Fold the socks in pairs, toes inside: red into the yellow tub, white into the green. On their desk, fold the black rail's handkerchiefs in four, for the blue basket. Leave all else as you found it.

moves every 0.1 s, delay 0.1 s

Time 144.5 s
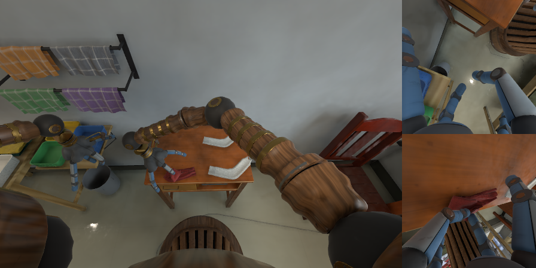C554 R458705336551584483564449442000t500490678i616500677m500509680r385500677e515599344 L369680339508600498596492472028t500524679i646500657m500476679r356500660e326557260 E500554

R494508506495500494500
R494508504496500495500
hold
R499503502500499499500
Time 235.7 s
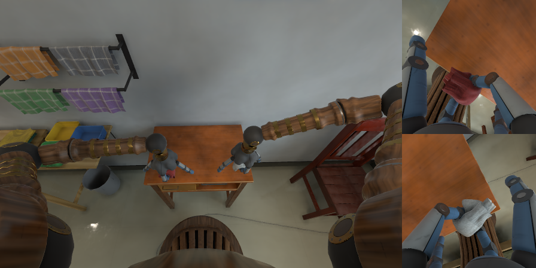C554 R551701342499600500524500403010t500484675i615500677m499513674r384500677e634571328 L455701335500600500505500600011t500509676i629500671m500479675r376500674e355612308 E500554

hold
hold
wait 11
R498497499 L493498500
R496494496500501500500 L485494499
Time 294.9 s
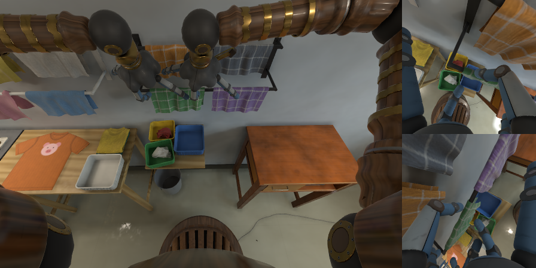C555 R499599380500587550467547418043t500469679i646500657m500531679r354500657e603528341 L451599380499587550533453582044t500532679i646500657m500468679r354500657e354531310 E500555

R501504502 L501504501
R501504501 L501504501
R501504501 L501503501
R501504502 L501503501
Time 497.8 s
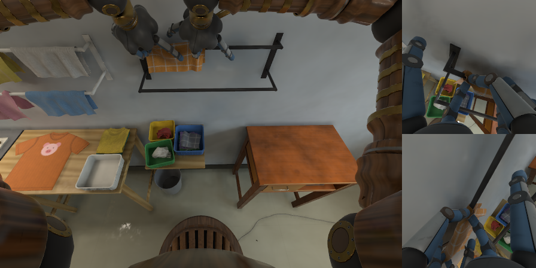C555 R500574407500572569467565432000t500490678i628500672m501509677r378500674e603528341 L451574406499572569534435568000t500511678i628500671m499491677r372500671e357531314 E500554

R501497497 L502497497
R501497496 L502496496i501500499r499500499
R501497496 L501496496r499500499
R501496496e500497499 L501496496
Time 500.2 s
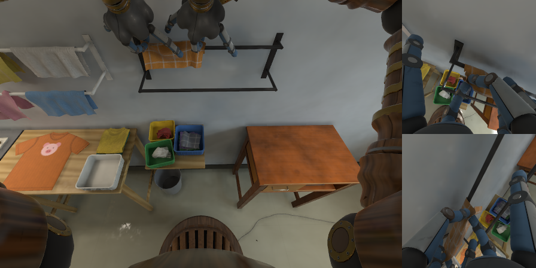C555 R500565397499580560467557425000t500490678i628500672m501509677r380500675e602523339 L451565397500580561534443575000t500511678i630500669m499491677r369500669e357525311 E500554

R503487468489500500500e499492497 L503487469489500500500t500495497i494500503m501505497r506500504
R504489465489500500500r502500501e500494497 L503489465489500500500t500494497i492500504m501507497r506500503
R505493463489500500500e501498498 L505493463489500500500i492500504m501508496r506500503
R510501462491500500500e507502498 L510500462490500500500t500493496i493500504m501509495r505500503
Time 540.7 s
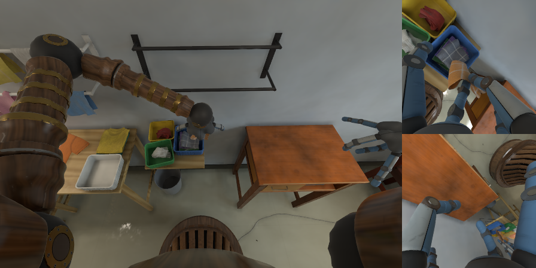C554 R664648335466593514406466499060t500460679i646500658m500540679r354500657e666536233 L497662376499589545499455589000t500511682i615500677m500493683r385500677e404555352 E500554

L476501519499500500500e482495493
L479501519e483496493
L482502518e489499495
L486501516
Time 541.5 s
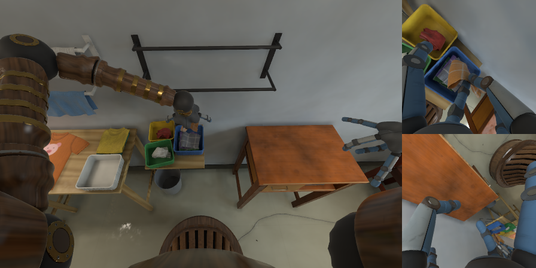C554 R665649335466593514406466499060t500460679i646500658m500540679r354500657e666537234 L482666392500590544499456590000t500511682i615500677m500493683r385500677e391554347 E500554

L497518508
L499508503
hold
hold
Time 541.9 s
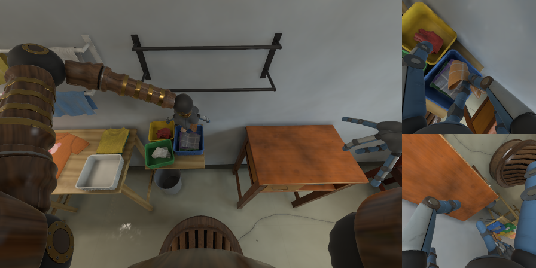C555 R665649335466593514406466499060t500460679i646500658m500540679r354500657e666537233 L481673396499590544499456590000t500511682i615500677m500493683r385500677e392559347 E500554

hold
hold
hold
L500500500
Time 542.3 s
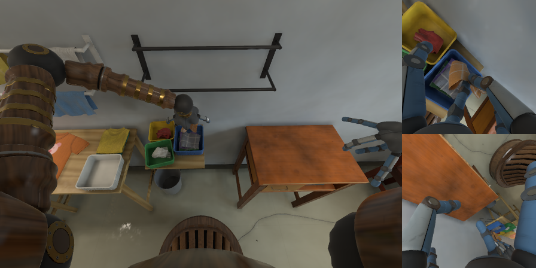C554 R665649335466593514406466499060t500460679i646500658m500540679r354500657e666537233 L481673396499590544499456590000t500511682i615500677m500493683r385500677e392559348 E500555

hold
hold
hold
hold
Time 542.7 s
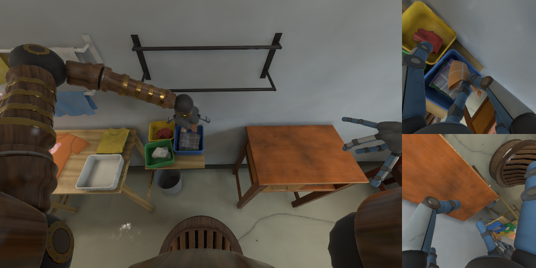C554 R665649335466593514406466499060t500460679i646500658m500540679r354500657e666537233 L482673396499590544499456590000t500511682i615500677m500493683r385500677e392559348 E500554

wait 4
L497504499
L496510499e501504501
L496513499
L497512499
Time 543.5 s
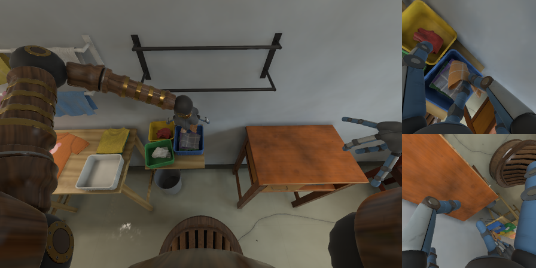C554 R665649335466593514406466499060t500460679i646500658m500540679r354500657e666537233 L481675396500590544499456590000t500511682i615500677m500493683r385500677e392560348 E500555

L497512498
L497513496
L497514492
L498513489501500500500
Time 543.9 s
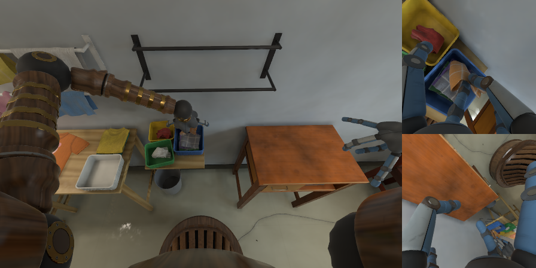C554 R665649335466593514406466499060t500460679i646500658m500540679r354500657e666537233 L480681396499590544499456590000t500511682i615500677m500493683r385500677e392564348 E500554

L498512486
L498512485501500500500
L498511486
L499510486501500500500e501510500
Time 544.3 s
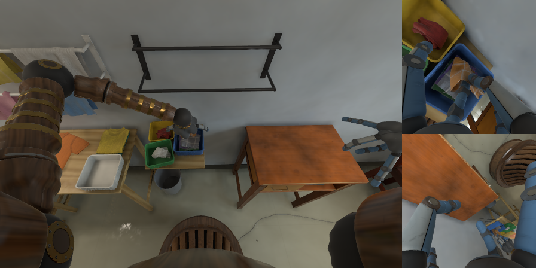C554 R665649335466593514406466499060t500460679i646500658m500540679r354500657e666537233 L479687391499589545499455589000t500511682i615500677m500493683r385500677e391570347 E500554

L499509486502500500500e503508501
L499509486
L499507486501500500500
L499506486501500500500
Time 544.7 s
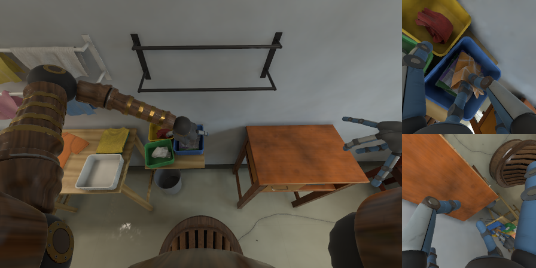C554 R665648335466593514406466499060t500460679i646500658m500540679r354500657e666536233 L479691385499588547499453588000t500511682i615500677m500493683r385500677e391573347 E500555

L499505486501500500500
L499504488501500500500
L499502493
hold
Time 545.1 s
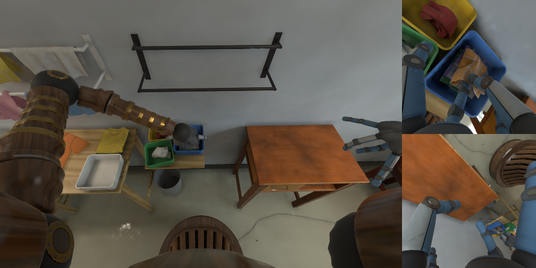C554 R665648335466593514406466499060t500460679i646500658m500540679r354500657e666536233 L479693380499588548499452588000t500511682i615500677m500493683r385500677e391577347 E500554

hold
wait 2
L499499498t500487492i504500499m500517491r496500498
L499499498501500499500t500504497i514500493m500496498r485500492
L499498498t500522497i524500486m500475499r474500484
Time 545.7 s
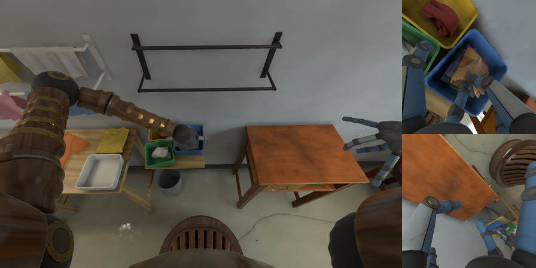C554 R665648335466593514406466499060t500460679i646500658m500540679r354500657e666536233 L479693379499588548499452588000t500513682i618500676m500494682r383500676e391577346 E500554

L499498498t500521497i521500486m500468497r479500487
L499497498t500523499i516500489m500470499r485500490
L499496497i510500492m500481498r491500493
L499495496t500506500m500492499
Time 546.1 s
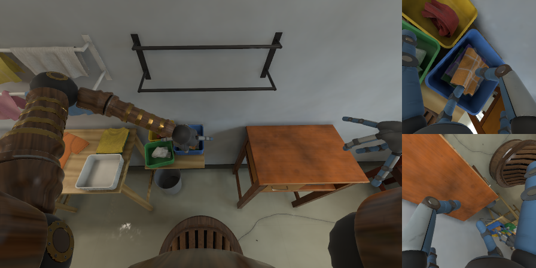C554 R665648335466593514406466499060t500460679i646500658m500540679r354500657e666536233 L479693379500587549499451587052t500536679i642500661m500465679r358500661e390577346 E500555

L499494496
L499492495500501501500i503500498e502492502
L498489493e502489502
L498483492500502501500i502500498e499486501
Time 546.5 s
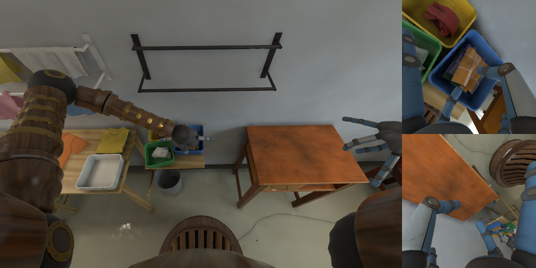C554 R665648335466593514406466499060t500460679i646500658m500540679r354500657e666537233 L479690377500587549500451587060t500540679i645500659m500460679r354500658e390576346 E500555

L497478491500503501500e497482500
L494471488500503502500e495476499
Re501502503 L492465487500504502500e494469498
L489461487500504502500e492463495
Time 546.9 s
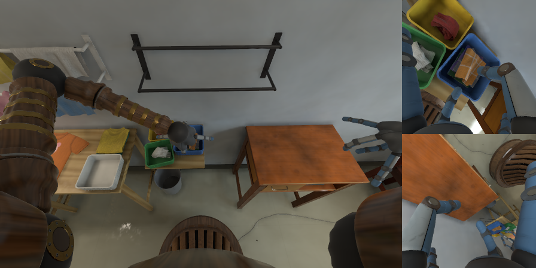C554 R665648335466593514406466499060t500460679i646500658m500540679r354500657e666537233 L477679373500587549505451587060t500540679i646500657m500460679r354500658e388567346 E500554

L486458487500504502500
L483456488499504503500
L482460489499503503500e486460486
L489476493500502501500e493474491
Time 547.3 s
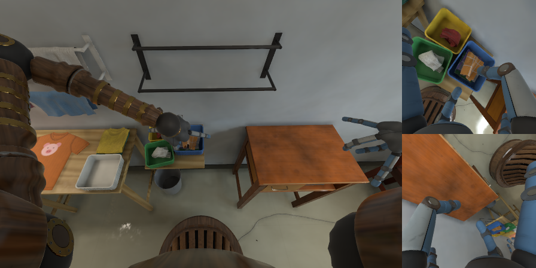C554 R665648335466593514406465499060t500460679i646500658m500540679r354500657e666537233 L471661368500587549512452587060t500540679i646500657m500460679r354500658e382550342 E500554

L496492497e498491497
hold
hold
hold
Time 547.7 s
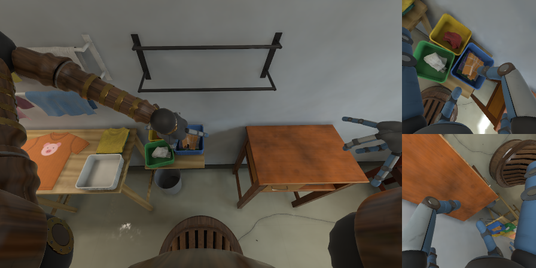C554 R665648335466593514406466499060t500460679i646500658m500540679r354500657e666537234 L470657367500587549513452587060t500540679i646500657m500460679r354500658e379543339 E500555

hold
L501499502t500506500m500494500
L503499506499500500500t500511500m500489500
L504500508t500516500m500484500
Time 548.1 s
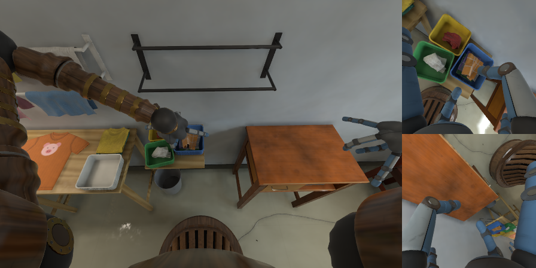C554 R665648335466593514406466499060t500460679i646500658m500540679r354500657e667537234 L470657368500587549513452587066t500543679i646500657m500458679r354500658e380543339 E500555

L504501508499501501500t500517500m500482501
L504501508t500517499m500481500
L504501507499500500500t500517500m500481500
L503501507499500500500t500518500m500481500
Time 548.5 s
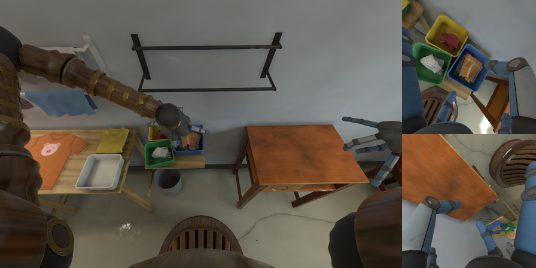C554 R665648335466593514406466499060t500460679i646500658m500540679r354500657e666537233 L472658371499588547514454587108t500564679i646500657m500437679r354500658e382543340 E500554

L503501508499501500500t500518500m500481500
L504502508t500518500m500482500
L504503508499500500500t500517500m500482500
L504503508499501500500t500516500m500482500e510500505
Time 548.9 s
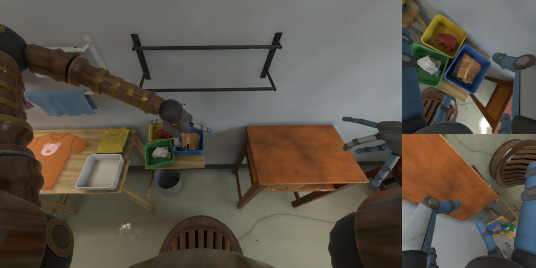C554 R665648335466593514406466499060t500460679i646500658m500540679r354500657e666537233 L474659375500589546515455588153t500587679i646500657m500414679r354500658e384544342 E500554

L504503508499501500500t500511500
L504503508t500508499m500493499
L504504508499500500500
L504504507499501500500t500502500
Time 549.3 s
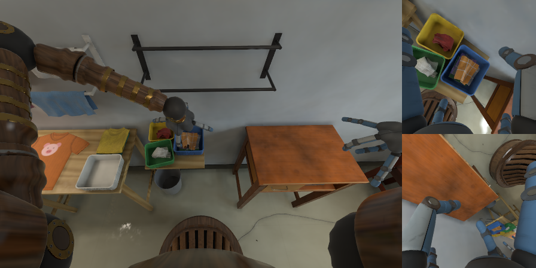C554 R665649335466593514406466499060t500460679i646500658m500540679r354500657e666537233 L477661379499590544516457589183t500602679i646500657m500399679r354500658e387545343 E500554

L503504507499501500500t500499500
L503504506499501500500t500499500
L503504506499500500500
L503504506499500501500
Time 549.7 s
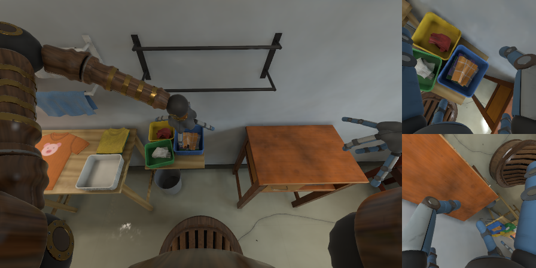C554 R665649335466593514406466499060t500460679i646500658m500540679r354500657e666537233 L479663383500591542517459589183t500602679i646500657m500399679r354500658e389546345 E500554

L502505505499501501500
L502506504499501500500
L502506504
L502506504499500500500
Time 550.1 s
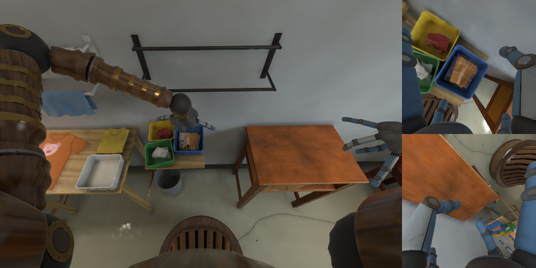C554 R665649335466593514406466499060t500460679i646500658m500540679r354500657e666537233 L480666385499591541518460590184t500602679i646500657m500399679r354500658e391548346 E500554

L502507504
L502507504
L502508504499500500500
L501508503
